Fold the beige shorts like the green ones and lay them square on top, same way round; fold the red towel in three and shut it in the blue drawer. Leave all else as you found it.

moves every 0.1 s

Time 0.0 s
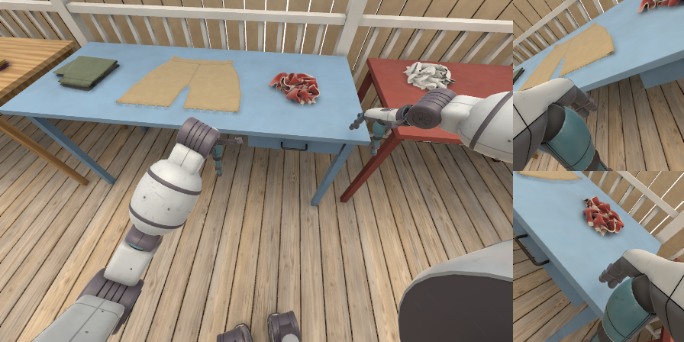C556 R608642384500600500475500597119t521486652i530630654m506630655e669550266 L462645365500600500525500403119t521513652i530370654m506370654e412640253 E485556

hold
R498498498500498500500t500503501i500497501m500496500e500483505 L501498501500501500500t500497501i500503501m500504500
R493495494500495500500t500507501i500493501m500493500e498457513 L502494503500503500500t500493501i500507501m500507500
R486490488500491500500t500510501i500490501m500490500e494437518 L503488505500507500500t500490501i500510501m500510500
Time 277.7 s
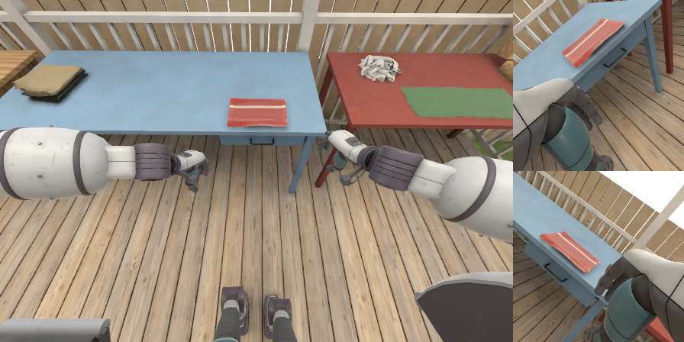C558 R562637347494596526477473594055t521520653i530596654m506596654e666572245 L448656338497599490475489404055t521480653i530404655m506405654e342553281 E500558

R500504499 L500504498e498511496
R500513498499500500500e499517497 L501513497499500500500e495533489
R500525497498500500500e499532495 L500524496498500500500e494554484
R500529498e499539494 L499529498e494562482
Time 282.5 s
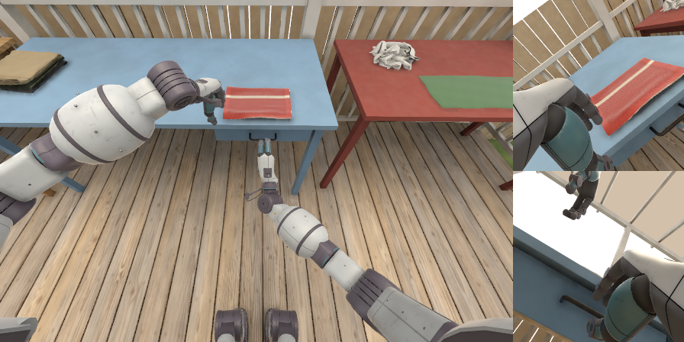C558 R508672388497520598499402520031t521532653i530584655m506584654e577650245 L464620387503599517481517403055t521480653i530404655m506405654e365590287 E500558

R500500518
R500499519
R500500517
R500500515
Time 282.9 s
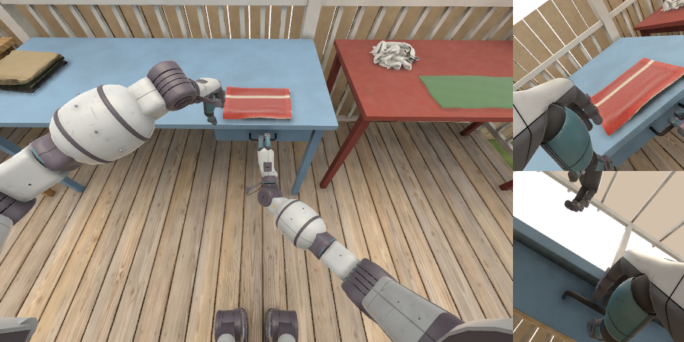C558 R508672395497520598499402520031t521532653i530584655m506584654e575649252 L464620387503599517481517403055t521480653i530404655m506405654e365590287 E500558

R500500511
R501500508
hold
hold
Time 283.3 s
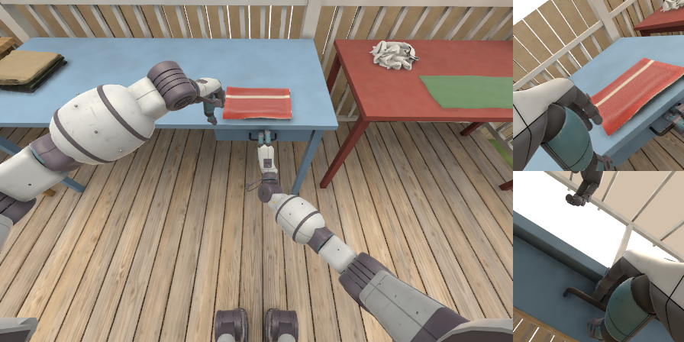C558 R508672399497520598499402520031t521532653i530584655m506584654e574648254 L464620387503599517481517403055t521480653i530404655m506405654e365590287 E500558

hold
R500500500t500502501i500496500m500497500
Rt500504501i500494500m500495500
Ri500494500
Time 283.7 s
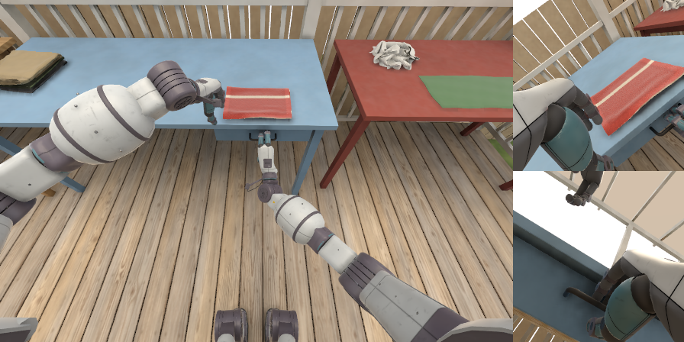C558 R508672399497520598499402520027t521534653i530581655m506582654e574648254 L464620387503599517481517403055t521480653i530404655m506405654e365590287 E500558

Rt500506500i500494500m500495500
Rt500506500i500494500m500495500
Rt500506500i500494500m500495500
Rt500505500i500494500m500495500
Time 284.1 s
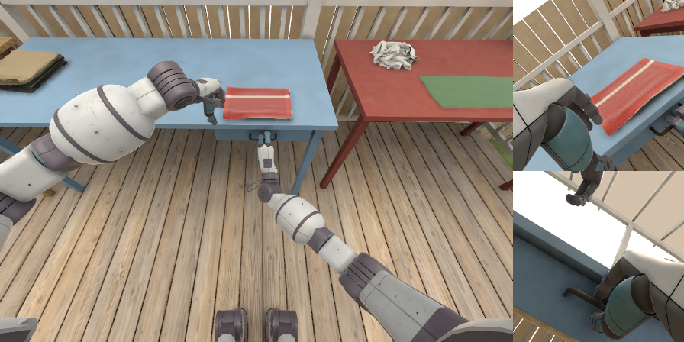C558 R508672399497521598499402520012t521541654i530573655m506575654e574648254 L464620387503599517481517403055t521480653i530404655m506405654e365590287 E500558

Rt500506500i500494500m500495500
Rt500506500i500494500m500495500
Rt500506500i500494500m500495500
Rt500506499i500498499m500495500
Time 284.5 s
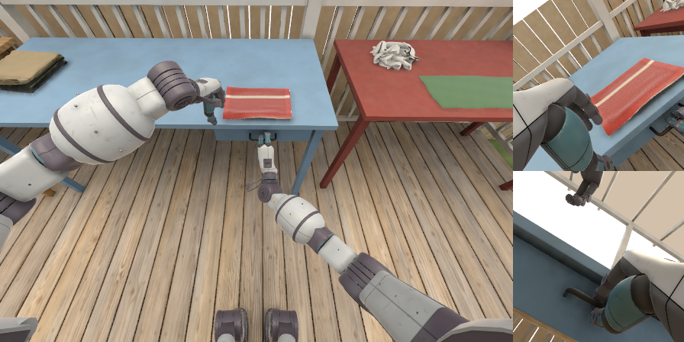C558 R508672399497520598499402520000t521548654i530569656m506569655e574648255 L464620387503599517481517403055t521480653i530404655m506405654e365590287 E500558

Ri500499499m500495500
Rt501510496i500489496m500498498
Rt502522491i499480492m501495496
Rt504532485i498472488m501491494
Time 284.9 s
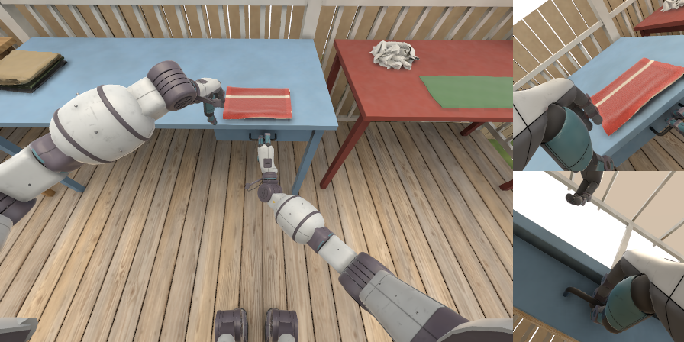C558 R508672399497521598499402521000t522552652i530567655m506565653e574648254 L464620387503599517481517403055t521480653i530404655m506405654e365590287 E500558

Rt504532485
Rt504531485
Rm500494497
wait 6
R499500495
R500500493i497473487
R500500491
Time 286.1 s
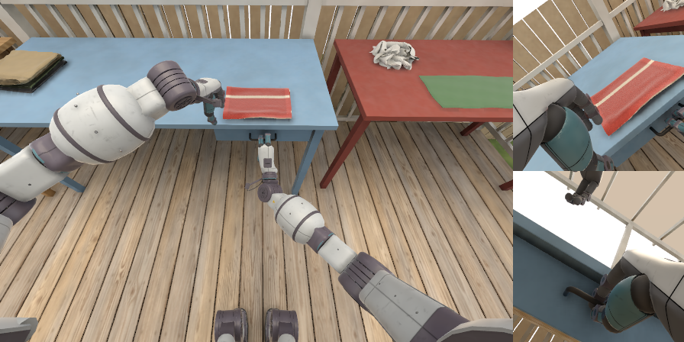C558 R508672399497521598500402521000t522553652i531566655m506564652e574648254 L464620387503599517481517403055t521480653i530404655m506405654e365590286 E500558

R500500490
R500500489
R500500490
R500500491500501500500
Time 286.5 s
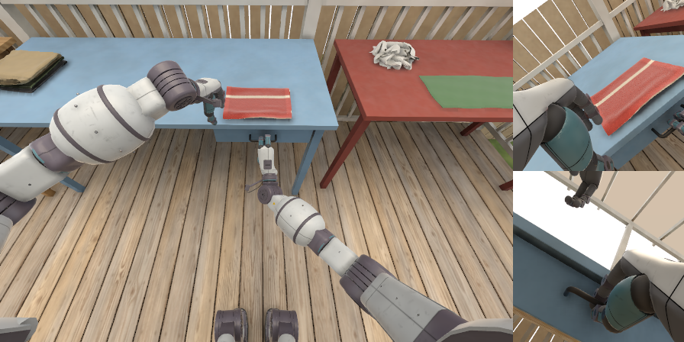C558 R508672397497521598499402521000t521553652i530566655m506564652e575649253 L464620387503599517481517403055t521480653i530404655m506405654e365590287 E500558

hold
R501500495
hold
R501500495
R501500491
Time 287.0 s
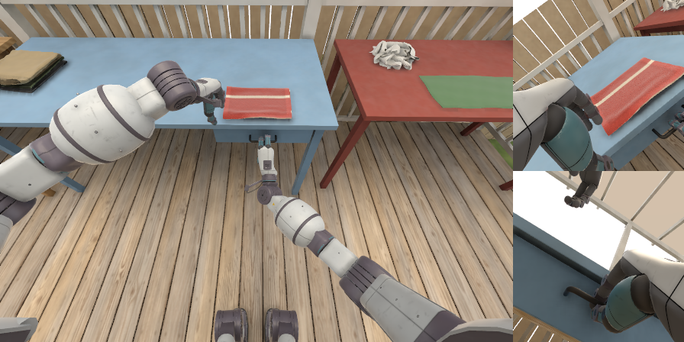C558 R508672396498521598500402521000t521553652i530566655m506564652e575649252 L464620387503599517481517403055t521480653i530404655m506405654e365590287 E500558

R501500486
R500500479e505504482
R500500474e507504477
R500500470e509504475
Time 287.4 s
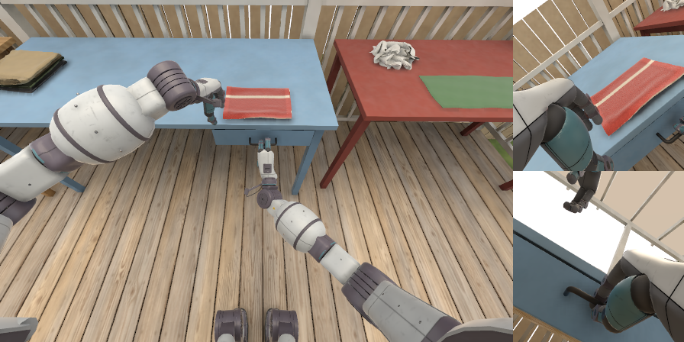C558 R508672391498521598500402521000t521553652i530566655m506564652e576650247 L464620387503599517481517403055t521480653i530404655m506405654e365590286 E500558

R501500469e510504475
R501500468e510503475
R501500468e510503475
R501500468t505530486m501495498e510502476
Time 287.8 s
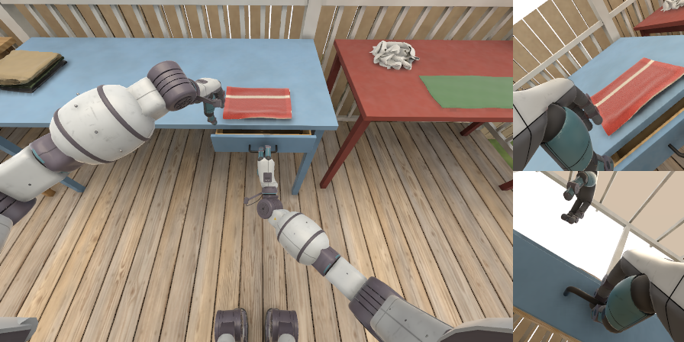C558 R508672380498521598500402521000t521553652i530566655m506564652e579652238 L464620387503599517481517403055t521480653i530404655m506405654e365590286 E500558

R500500468e509502476
R500500468e509501476
R500501468e509500477
R500501468e509500477
